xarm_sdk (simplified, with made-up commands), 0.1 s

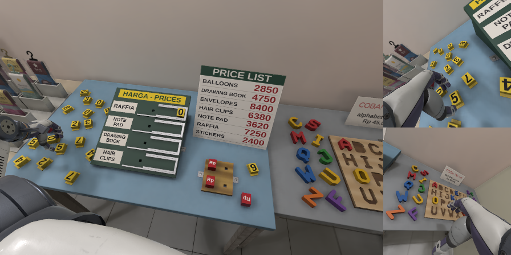R 470 -391 208, 0 0 -100, 98 -18 0, 96, tips 15 -12 123, 21 106 124, 4 106 125, -13 107 122, -28 104 102. L 295 690 52, 0 0 -100, -87 -49 0, 46, tips 14 -16 124, 24 -77 125, 7 -77 125, -10 -40 66, -21 -39 60. Base. Head 25 49. Camera 121 32 638, 59 27 -76, 42 -91 0
right.set_servo_cartesian([469.9, -390.8, 207.7, 179.9, 0.2, 79.8])
right.set_gripper_position(850)
right.move_thumb(14.9, -12.0, 123.1)
right.move_index(21.1, 105.7, 124.2)
right.move_middle(3.9, 106.3, 125.3)
right.move_ring(-12.5, 106.7, 121.6)
right.move_little(-28.1, 104.4, 102.2)
left.set_servo_cartesian([294.5, 689.6, 51.8, 180.0, 0.2, -60.9])
left.set_gripper_position(404)
left.move_thumb(14.4, -16.3, 124.4)
left.move_index(23.8, -77.2, 125.4)
left.move_middle(6.9, -76.6, 125.2)
left.move_ring(-9.7, -39.9, 65.8)
left.move_little(-21.4, -38.7, 59.6)
base.move(0.0, 0.0, 0.0)
head.move(24.7, 49.2)

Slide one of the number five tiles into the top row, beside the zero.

right.set_servo_cartesian([469.9, -390.7, 207.7, 179.9, 0.2, 79.8])
left.set_servo_cartesian([294.5, 689.6, 47.8, 180.0, 0.3, -60.9])
left.set_gripper_position(409)
left.move_thumb(14.5, -16.2, 124.4)
left.move_index(23.9, -77.1, 125.4)
left.move_middle(6.9, -76.7, 125.2)
left.move_ring(-9.8, -40.1, 65.4)
left.move_little(-21.2, -38.6, 59.7)
base.move(0.0, 0.2, 0.0)
head.move(24.6, 49.2)
